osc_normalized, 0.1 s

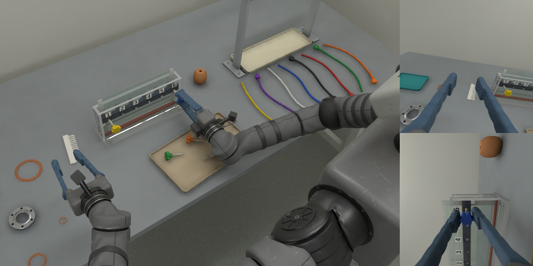R 683 -47 95, 99 -14 0, -2 -15 -99, 24. L 628 394 204, 97 -15 -18, -15 -99 0, 42. Camera -41 622 1118, 44 -46 -77, -69 -72 5

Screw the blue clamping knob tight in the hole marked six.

[-0.002, 0.001, -0.001, -0.317, 0.045, 0.001, 0.45, 0.000, 0.000, 0.000, 0.000, 0.000, 0.000, 0.32]
